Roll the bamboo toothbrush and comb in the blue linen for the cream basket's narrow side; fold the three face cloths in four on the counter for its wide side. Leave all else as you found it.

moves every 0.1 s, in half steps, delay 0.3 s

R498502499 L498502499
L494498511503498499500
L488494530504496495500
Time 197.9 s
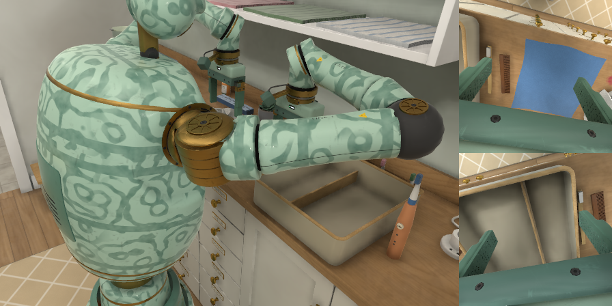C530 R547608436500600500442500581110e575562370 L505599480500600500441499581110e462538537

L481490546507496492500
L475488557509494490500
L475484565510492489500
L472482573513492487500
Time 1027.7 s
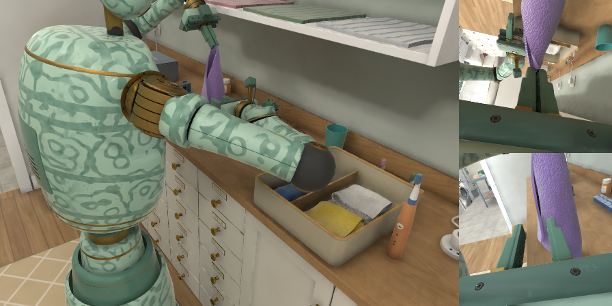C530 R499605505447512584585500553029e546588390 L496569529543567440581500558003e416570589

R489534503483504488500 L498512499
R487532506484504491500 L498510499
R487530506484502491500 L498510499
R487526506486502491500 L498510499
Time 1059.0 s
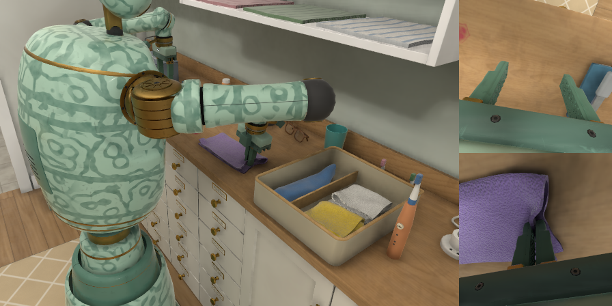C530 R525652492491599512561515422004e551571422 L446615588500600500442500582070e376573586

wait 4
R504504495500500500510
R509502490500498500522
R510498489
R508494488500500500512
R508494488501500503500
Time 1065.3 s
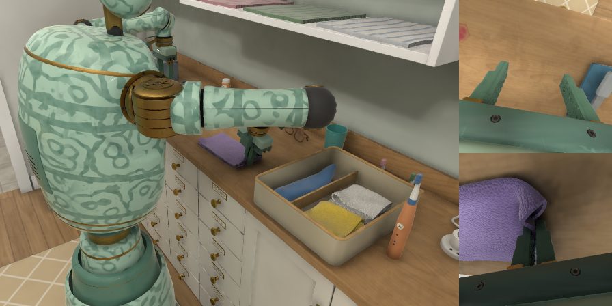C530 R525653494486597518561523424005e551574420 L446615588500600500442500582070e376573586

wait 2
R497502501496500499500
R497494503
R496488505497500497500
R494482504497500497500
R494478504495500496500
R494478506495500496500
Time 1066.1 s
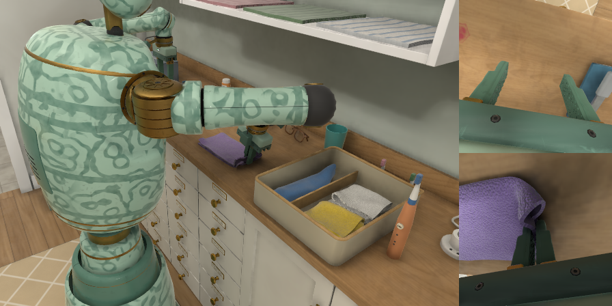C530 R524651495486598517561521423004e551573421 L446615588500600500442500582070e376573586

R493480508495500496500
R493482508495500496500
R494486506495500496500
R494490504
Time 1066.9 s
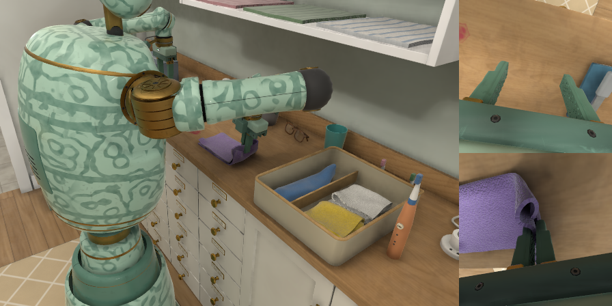C530 R522643498491599511561514422004e550566427 L446615588500600500442500582070e376573586

hold
R495496503497500497500
R491488508
R490484511495500496500
R489486513495500496500
R489486513495500496500
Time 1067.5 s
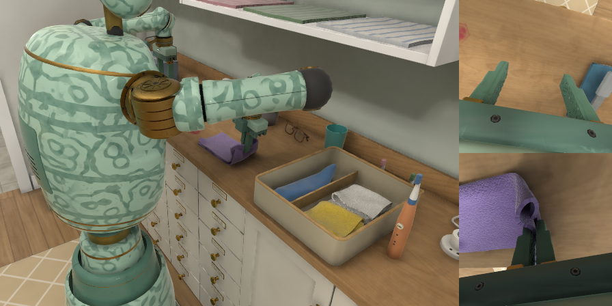C530 R521642498492599510562512422004e549565429 L446615588500600500442500582070e376573586

R487484515495500496500
R484484518493500496500
R481486521494500494500
R479486525492500493500
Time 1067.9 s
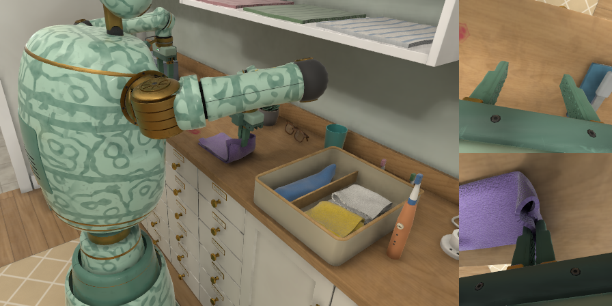C530 R520639501494600507562509422004e548563433 L446615588500600500442500582070e376573586

R477486526492500493500
R474488529492498493500
R473492531492498493500
R474498534490500493500
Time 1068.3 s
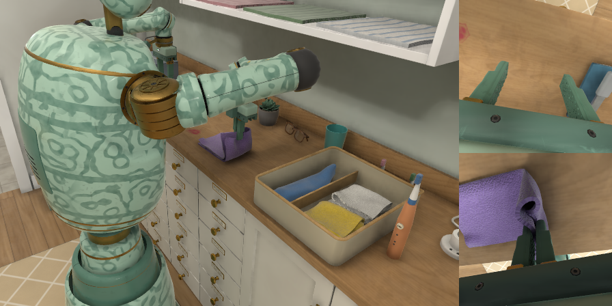C530 R515635506499600501562502422004e543558444 L446615588500600500442500582070e376573586

R472504533490500491500
R473510531492500491500
R473516531492500493500
R476520530492498493500
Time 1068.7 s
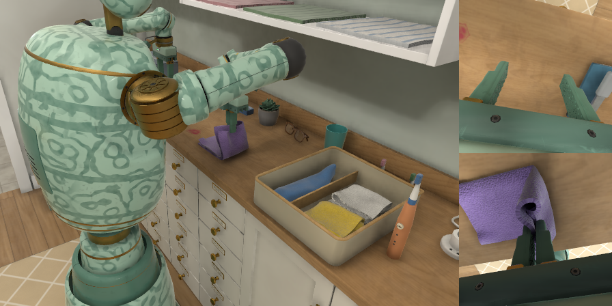C530 R510633514504600494562493422004e536557457 L446615588500600500442500582070e376573586

R479522527494498494500
R480522523494500494500
R483522520494500494500
R486520517496500494500
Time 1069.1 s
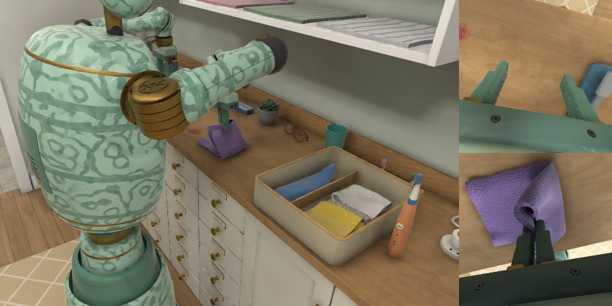C530 R504637521509599488562485423004e528559467 L446615588500600500442500582070e376573586

R487520515497498497500
R490522511497498497500
R491520510497500497500
R491518510497500497500
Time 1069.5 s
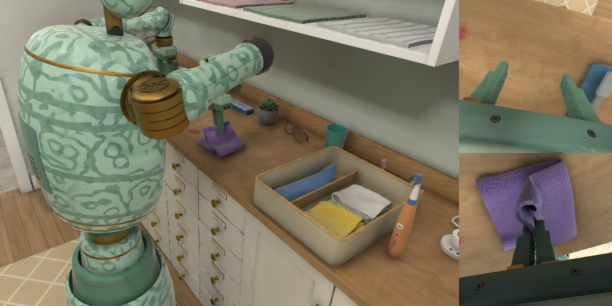C530 R501641525513598484562479424004e522562474 L446615588500600500442500582070e376573586

R493518508497500497500
R497512503
hold
hold
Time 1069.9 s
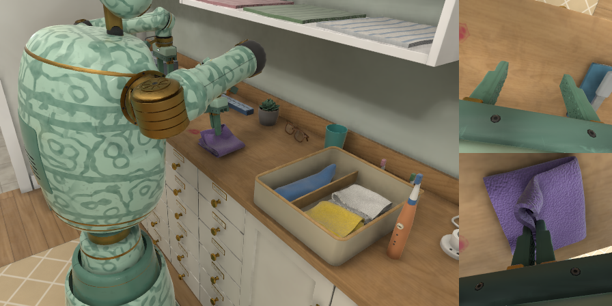C530 R499644527514597482562477425004e519564476 L446615588500600500442500582070e376573586

R498502499
hold
R497506501497500497500
R497510503
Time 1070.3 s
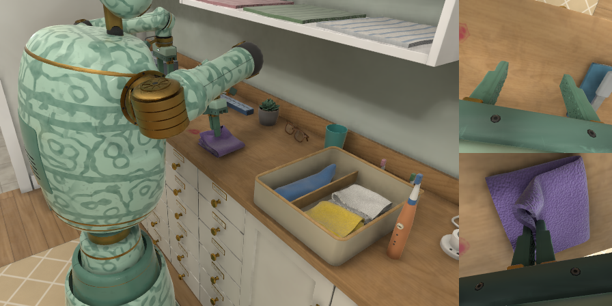C530 R499646528515597481562476425004e518565477 L446615588500600500442500582070e376573586

R494512506497500497500
R494510506
R494510506499500497500
R497510503498500499523
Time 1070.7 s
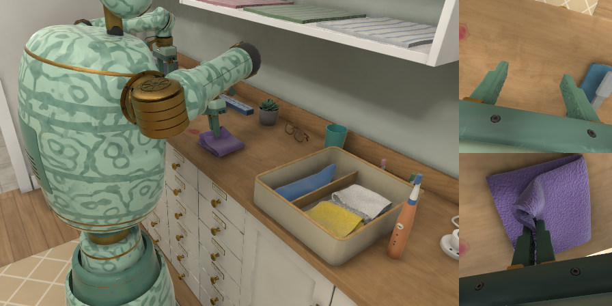C530 R498647528516597480561474425004e516566478 L446615588500600500442500582070e376573586

R504500493498500499500
R514488483498500499517
R514480483
R507480490
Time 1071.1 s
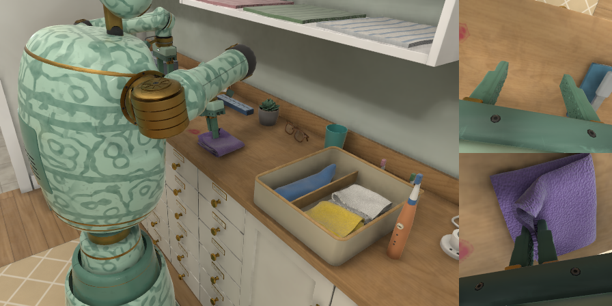C530 R497649529517596478561472426027e514567480 L446615588500600500442500582070e376573586

R501478496
R495474503
R491472510
R489472513502500501503
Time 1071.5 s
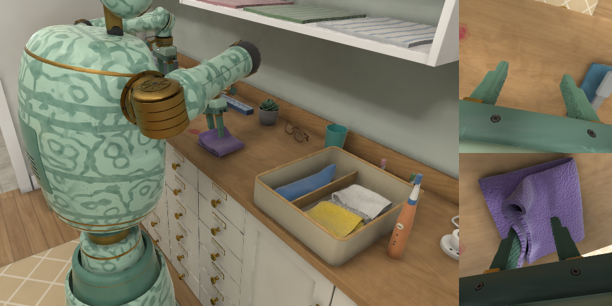C530 R499644527517596478561472426040e516563478 L446615588500600500442500582070e376573586

R497474501505500504500
R513476485510498507500
R525480474515498511500
R526480471518498516500
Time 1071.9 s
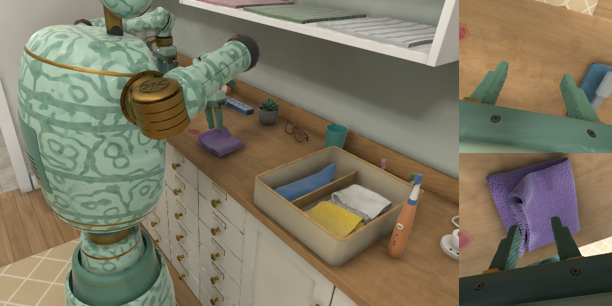C530 R498638529517596479561473426043e516559477 L446615588500600500442500582070e376573586

R526484471521498519500
R524490470523498520500
R521500473525500521500
R516508476525500521500
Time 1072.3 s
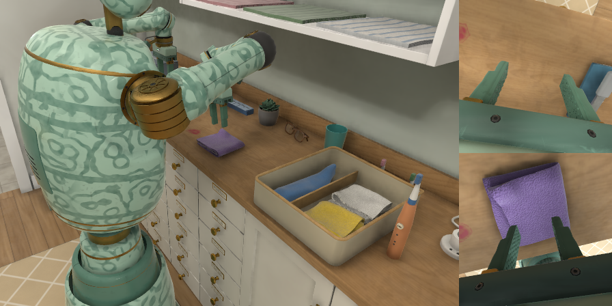C530 R502633524509599489564485424043e526557468 L446615588500600500442500582070e376573586

R512516481521500519500
R509520486518500516500
R507522490517500514500
R504522493513500511500
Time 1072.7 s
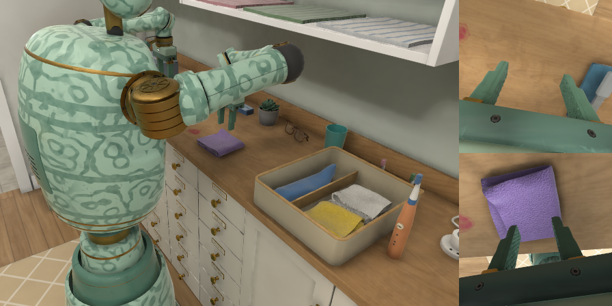C530 R507633518492599509564512425043e542563448 L446615588500600500442500582070e375573586

R501514496506500506500
hold
hold
R501516498
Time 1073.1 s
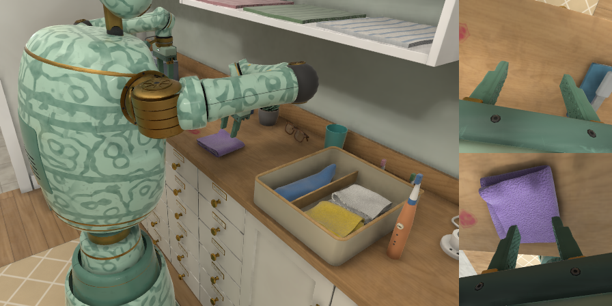C530 R508637516483596520563527427043e546569440 L446615588500600500442500582070e376573586

R501532496
R502544494500498500500
R502546492
R501544492500498500500
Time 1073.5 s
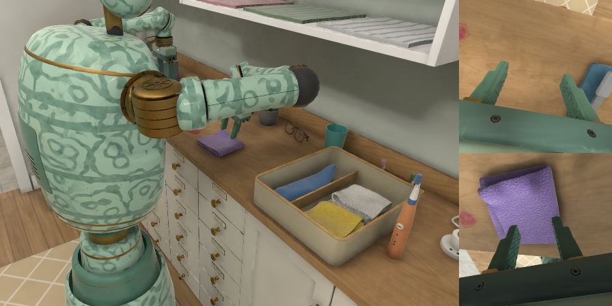C530 R508638516482596520562527427043e546570440 L446615588500600500442500582070e376573586

R500534494
R501520496
hold
hold
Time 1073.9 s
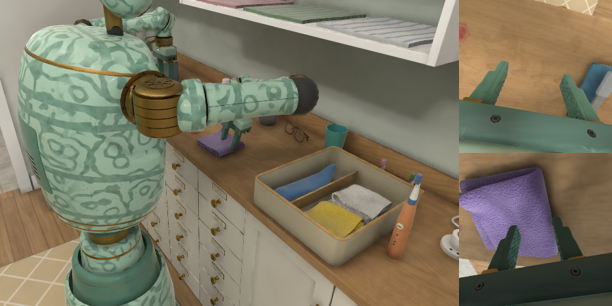C530 R509648514482596520563527428043e546576440 L446615588500600500442500582070e376573586

hold
R498504499
R498508499
R500510500
R500510500
R500510500
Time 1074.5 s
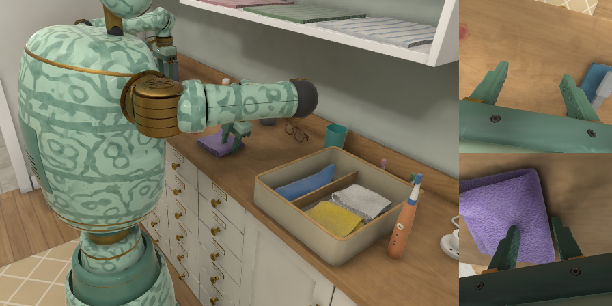C530 R509650514482596520564527428043e546577440 L446615588500600500442500582070e376573586

R500508500
R500508500
R500508500
R500502500
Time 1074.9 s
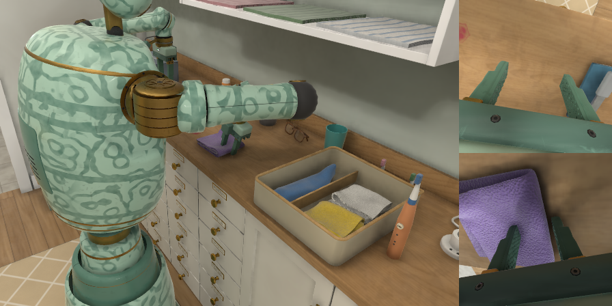C530 R509652514482596520563527428043e546578440 L446615588500600500442500582070e376573586

hold
hold
hold
hold
hold
